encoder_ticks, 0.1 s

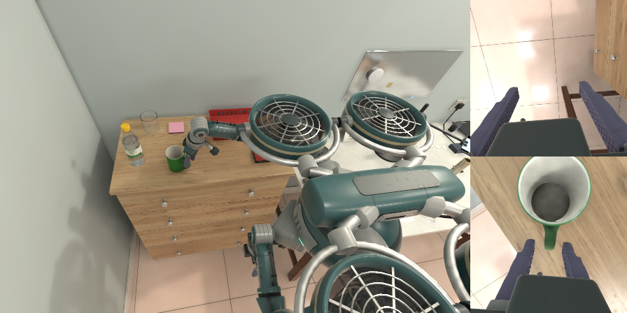R joints 66 52 -41 71 54 -101 43, 432 -407 1028, 20 -16 -97, -62 -79 1, 36. L joints 66 9 -85 108 67 -98 96, 241 -10 920, 0 0 -100, 0 -100 0, 80. Torso joints 604. Camera 416 238 1800, -17 -63 -75, -98 18 8
2801,2636,1579,2858,2660,895,2537,36,2795,2151,1086,3274,2814,930,3139,80,604

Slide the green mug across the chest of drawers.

2764,2623,1573,2815,2645,961,2521,36,2794,2151,1085,3274,2813,931,3138,80,604
